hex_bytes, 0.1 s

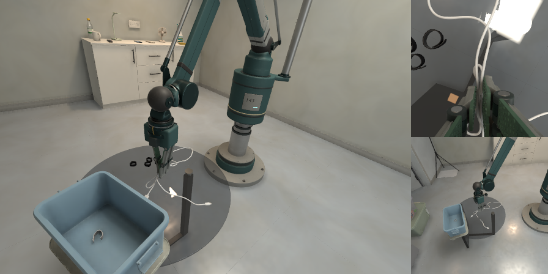R -126 526 599, 0 100 0, 92 0 -40, 9. Camera 582, 5 51 86, 99 -10 0

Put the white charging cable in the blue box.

842848717800800800F87
